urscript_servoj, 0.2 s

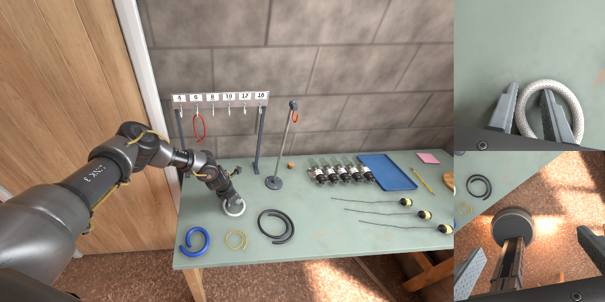R joints 157 -6 142 76 84 71 -131, 487 -313 1501, 0 0 -100, 0 -100 0, 110. L joints 77 19 -124 71 -24 -5 -79, 633 143 866, 32 -30 -90, -68 -73 0, 28. Torso joints 889. Base. Head 18 41. Camera 130 25 1593, 72 23 -66, 30 -95 0
servoj([2.7330, -0.0990, 2.4714, 1.3331, 1.4677, 1.2458, -2.2846]) # right
rq_move(0) # right
servoj([1.3370, 0.3376, -2.1623, 1.2322, -0.4272, -0.0908, -1.3829]) # left
rq_move(189) # left
set_torso([0.889])
set_base([0.000, 0.000, 0.0000])
set_head([0.3075, 0.7209])

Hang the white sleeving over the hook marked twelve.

servoj([1.3364, 0.3368, -2.1622, 1.2301, -0.4273, -0.0896, -1.3833]) # left
rq_move(196) # left
set_base([0.000, 0.000, 0.0001])
